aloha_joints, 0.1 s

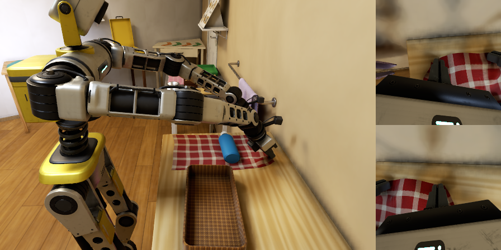R joints 83 1 -120 43 -99 35 -135, 678 -25 26, 57 14 -81, 24 -97 0, 3. L joints 78 18 -104 50 82 -33 18, 684 124 24, 55 -23 -80, -38 -93 0, 2. Torso joints 467. Base. Camera 303 -754 553, 8 88 -47, 100 -9 -1
[1.358, 0.322, -1.816, 0.871, 1.424, -0.581, 0.307, 0.02, 1.445, 0.010, -2.092, 0.744, -1.732, 0.606, -2.363, 0.02, 0.467, 0.000, 0.000, 0.000]

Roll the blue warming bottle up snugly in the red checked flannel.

[1.441, 0.425, -1.840, 1.091, 1.331, -0.633, 0.468, 0.04, 1.570, 0.091, -2.126, 0.993, -1.811, 0.651, -2.180, 0.05, 0.468, 0.000, 0.000, 0.000]
